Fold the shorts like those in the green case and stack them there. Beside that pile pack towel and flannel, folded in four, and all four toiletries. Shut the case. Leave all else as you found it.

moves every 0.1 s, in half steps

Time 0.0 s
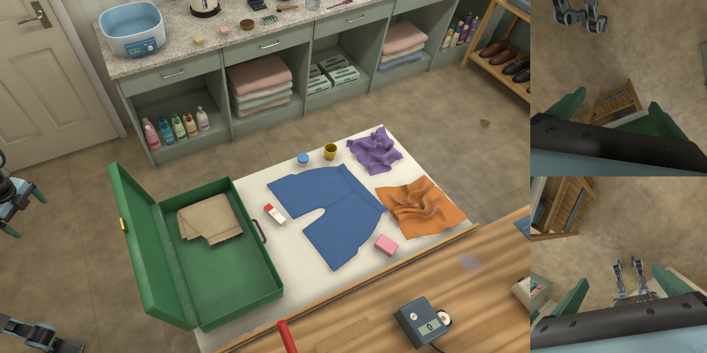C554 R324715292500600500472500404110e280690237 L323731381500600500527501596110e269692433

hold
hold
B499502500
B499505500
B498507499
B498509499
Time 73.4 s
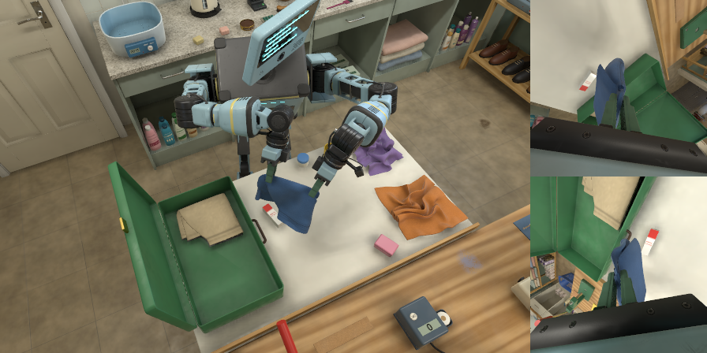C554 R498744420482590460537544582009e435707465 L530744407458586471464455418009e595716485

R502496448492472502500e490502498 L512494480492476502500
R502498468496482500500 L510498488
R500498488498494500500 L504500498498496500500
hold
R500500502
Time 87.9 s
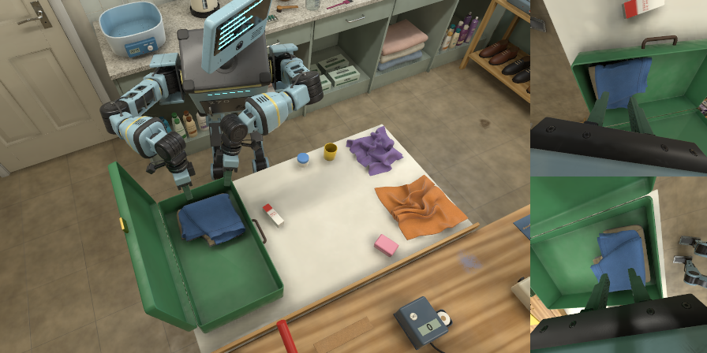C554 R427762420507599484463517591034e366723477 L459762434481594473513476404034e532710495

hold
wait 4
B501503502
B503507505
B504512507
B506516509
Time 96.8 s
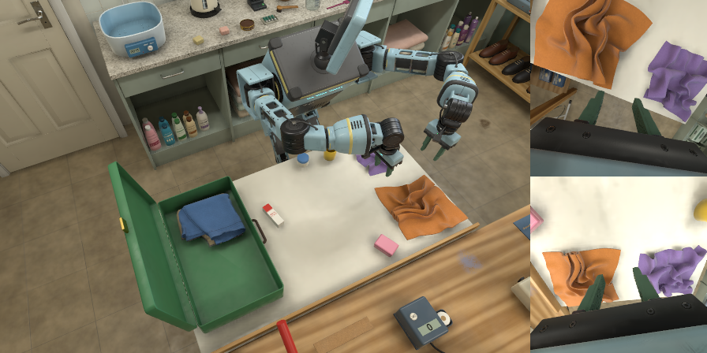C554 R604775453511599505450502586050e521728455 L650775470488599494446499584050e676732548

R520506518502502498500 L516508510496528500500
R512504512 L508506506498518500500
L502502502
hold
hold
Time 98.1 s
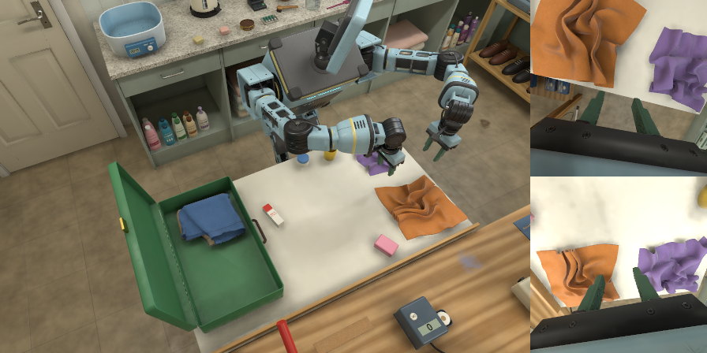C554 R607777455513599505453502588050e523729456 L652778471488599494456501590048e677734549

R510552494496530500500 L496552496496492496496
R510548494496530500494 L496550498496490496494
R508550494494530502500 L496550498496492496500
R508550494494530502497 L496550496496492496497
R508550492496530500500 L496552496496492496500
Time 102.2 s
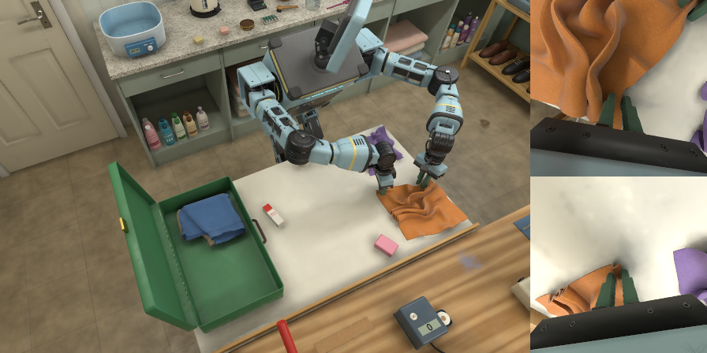C554 R610809450517598489494513599013e525742455 L649809457492598481446512583014e674748543

R502502492498500500494 L504506494496500498493
R502502492496500500500 L506506492496500498500
R500504492
hold
hold
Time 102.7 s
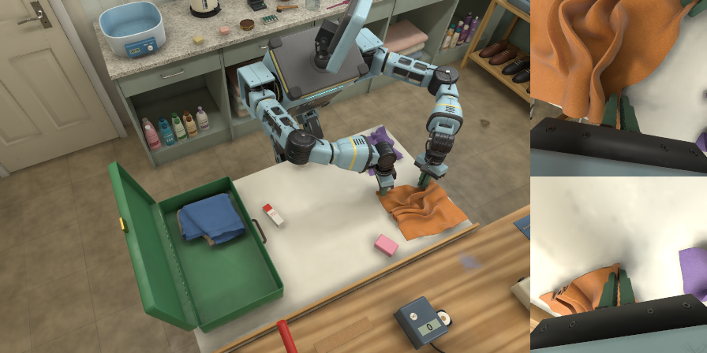C554 R610809448517598486494515599006e525742455 L649809456493597478446515583007e674748543

hold
hold
R498488502500494502500 L498492508500504500500
R494472504500488502500 L496476516500506498500
R492462506498486500490 L494466518500508498500
R492462506496486498500 L492462516498510498495
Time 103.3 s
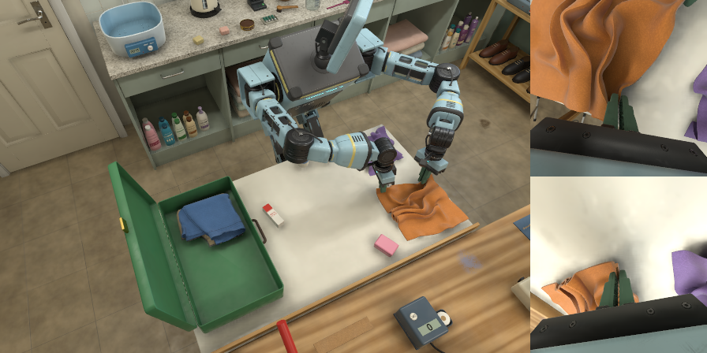C554 R609803449518598487486516598005e523739454 L648803459493597478451516586005e676746545

R492460504496488500500 L492460516498510498500e506478512
R492458504498488500500e486470498 L492460516498508498500e506474514
R490458504498486500500 L490458514498508498500
R490456502496486500500 L490456512496510498500
R490456502496486500500 L490456512496512498500
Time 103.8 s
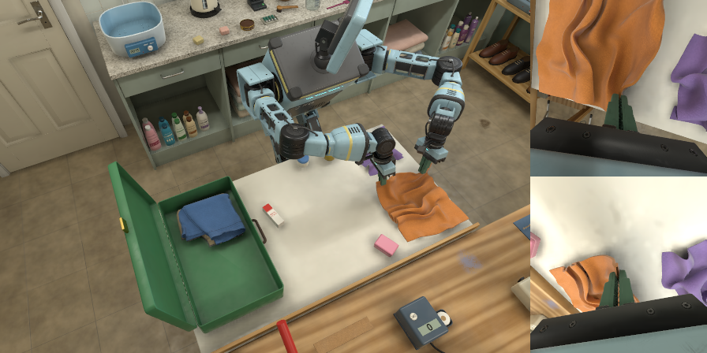C554 R606793450520597486476519595005e519732453 L646793463493597476458519589003e677740549

R490454504494488498500 L490456512496512498500
R490452504494488498500 L488452510496510496500
R488450500494488498500 L488450510496508496500
R486448500494490498500 L486448510494504496500
R486446500492492498500 L486446510492498498500
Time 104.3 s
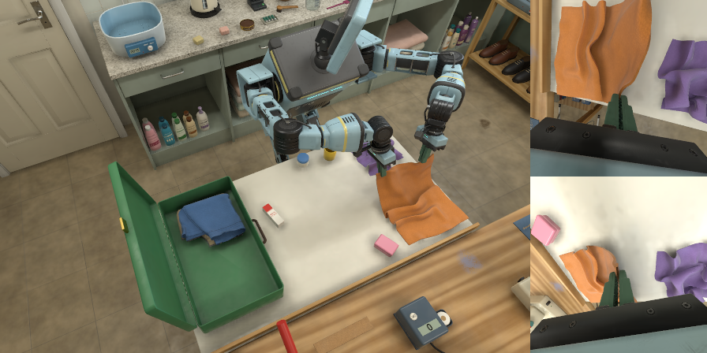C554 R603778450524596482466525590005e514725453 L643778466495596471465525590003e678735552

R484444500490492498500 L484442508490494496500
R484442498490494496500 L484442506490494496500e498468510
R484440498490494496500 L482440506490496496500
R484442498490494496500 L482440506490496496500
R484440496490496496500e474462508 L482440504490496496500
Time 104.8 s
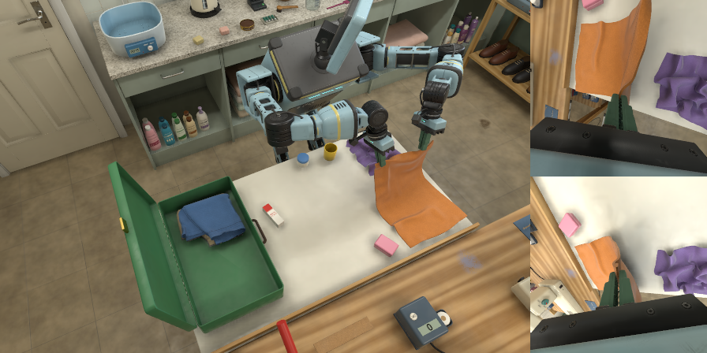C554 R599764450528593476462534586004e508717454 L639764468499593463462534586003e677728554

R484440494490496496500e474464508 L482440500490496496500
R484440496488496496500 L484442498490496494500
R484442494490498494500 L486442496490498494500
R486442494490500494500 L486442496490500496500
R486444494490500496500 L486442494490500496500
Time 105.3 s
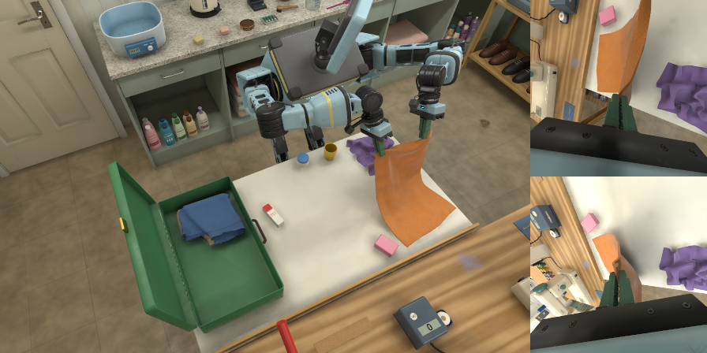C554 R595747448533589468462543582004e501709456 L634748467504589455462543582003e675721553

R486444494490500496500 L486442492490500496500
R486442494490500496500 L486444492492500496500
R486442492490500496500 L486442492492500496500
R486444492490500496500 L486444492490500496500
R488444492490500496500e492496502 L486444492490500494500e484468496
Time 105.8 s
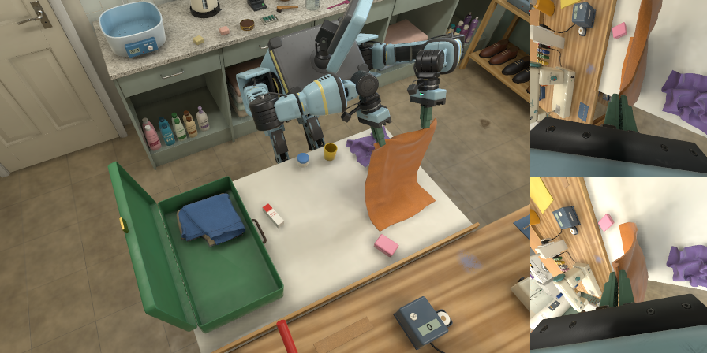C554 R591732446536585460463552577004e497703458 L630732465507585447464551578003e671714551

R486442490490500496500 L488442492490500494500
R486444488492500496500 L486442490490500496500
R488442490490500494500e496498502 L486444488490500496500e482482484
R488444490490500494500e498500500 L486444488490500496500e482488478
R486444486490500496500 L488442488490500496500e480484480
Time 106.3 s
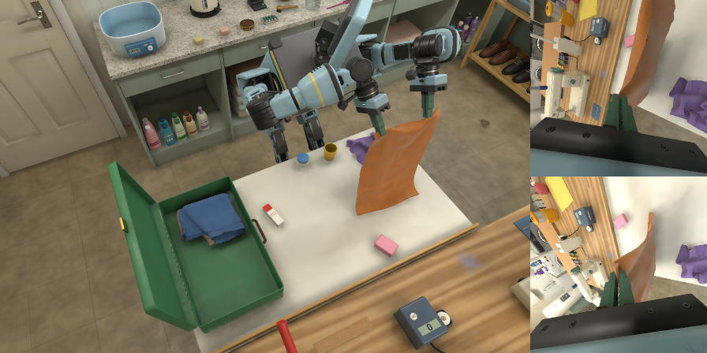C554 R587715443540579453466560572004e496702459 L626715462511579439466560572003e667708548

R486442486490502496500 L488442486490500496500
R488446488492502496500 L488446488492500494500
R494466492494500496500 L492468492494500496500
R498490496
L502500498
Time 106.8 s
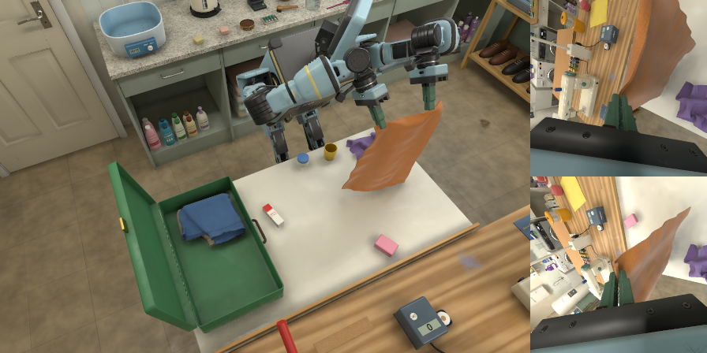C554 R585706441541575449468565569004e494699461 L624706460513575436468565569003e662704545

L502500500
hold
hold
hold
hold
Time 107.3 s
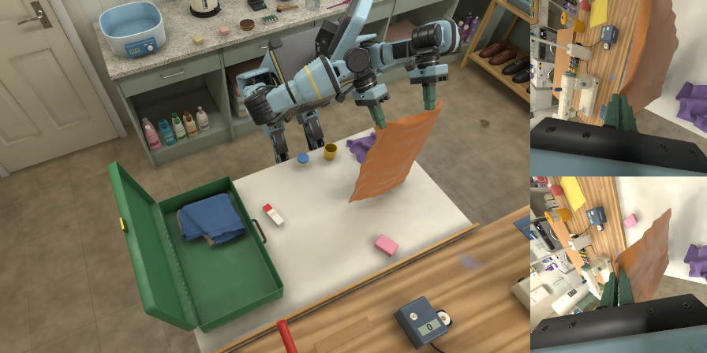C554 R585706441541575449468565569004e494699461 L624706460513575436468565569003e662704545

hold
hold
hold
hold
hold
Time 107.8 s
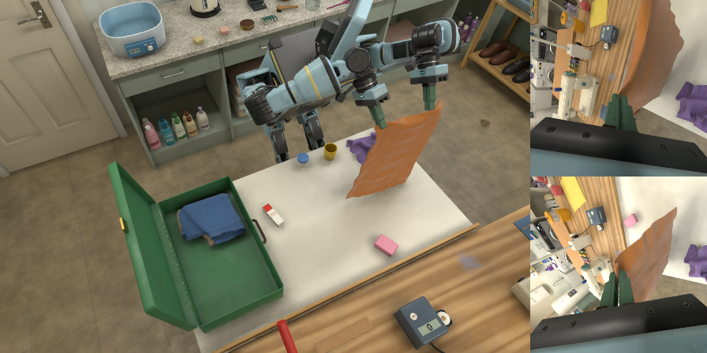C554 R585706441541575449468565569004e494699461 L625706460513575436468565569003e662704545

hold
hold
hold
hold
hold
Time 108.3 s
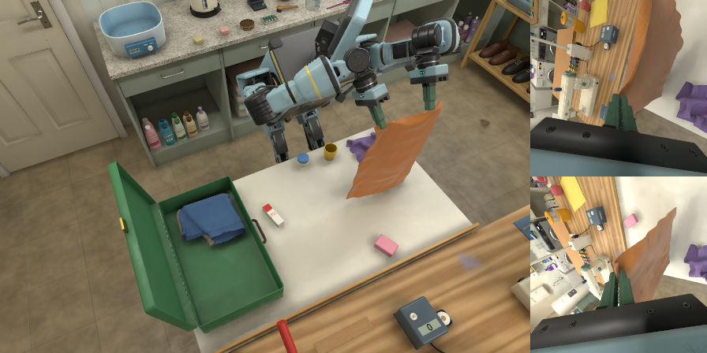C554 R585706441541575449468565569004e494699461 L625706460513575436468565569003e662704545

hold
hold
hold
hold
hold
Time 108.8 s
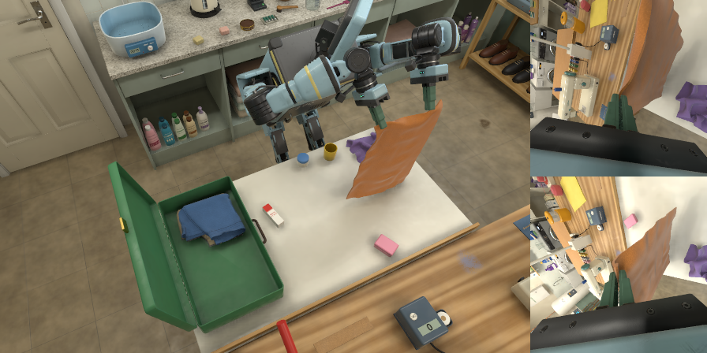C554 R585706441541575449468565569004e494699461 L625706460513575436468565569003e662704545

hold
hold
hold
hold
hold
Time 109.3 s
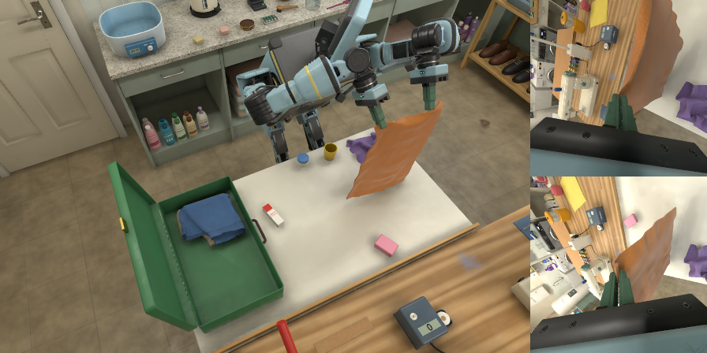C554 R585706441541575449468565569004e494699461 L625706460513575436468565569003e662704545

hold
hold
hold
hold
hold
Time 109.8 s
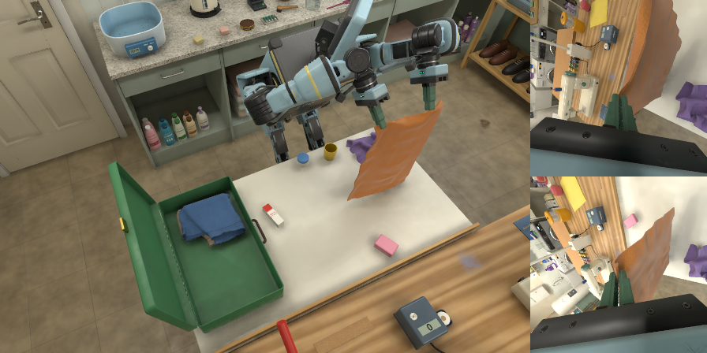C554 R585706441541575449468565569004e494699461 L624706460513575436468565569003e662704545

hold
hold
hold
hold
hold
hold
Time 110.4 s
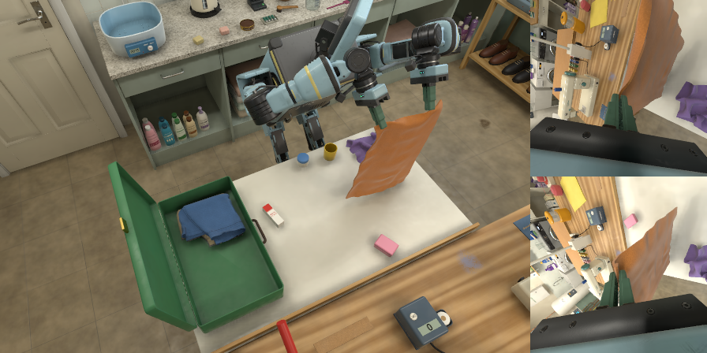C554 R585706441541575449468565569004e494699461 L624706460513575436468565569003e662704545

hold
hold
hold
hold
hold
B499498500
